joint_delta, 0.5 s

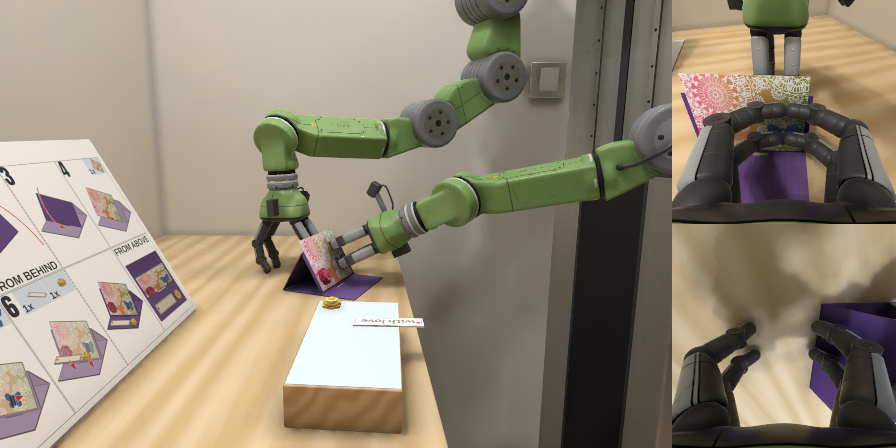R joints 7 -4 50 47 142 118 1, 511 -243 18, -4 4 -100, -67 74 6, 60, tips 18 -38 146, 18 38 146, -18 38 146, -18 -38 147. L joints -46 -33 54 57 10 -17 87, 437 -176 47, 60 -66 -45, -74 -67 -1, 0, tips 18 8 130, 18 -5 130, -18 -10 131, -18 8 131. Torso joints 759. Base. Camera 807 667 274, -39 -90 -18, -92 40 -1

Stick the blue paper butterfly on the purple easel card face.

R498501499499500501501500t500500500i500500500m500500500r500500500 L500526489480501504497500t500498499i500503498m500503498r500496498 B500500500
